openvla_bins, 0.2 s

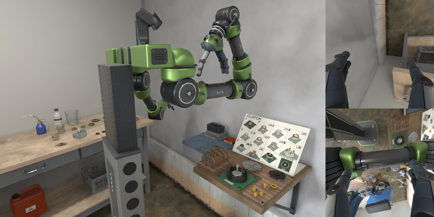R 217 -160 873, 3 96 26, 88 -16 46, 126, tips 0 -75 146, 12 74 147, -12 74 147. L 35 36 1884, 16 72 68, -84 46 -29, 126, tips 0 75 145, 12 -74 147, -12 -74 147. Base. Camera 1576, -4 -96 -27

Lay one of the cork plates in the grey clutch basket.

128 128 130 128 128 128 255 128 128 128 128 128 128 128 128 128 128 129 129 127 128 128 255 128 128 128 128 128 128 128 128 128 110 117 117
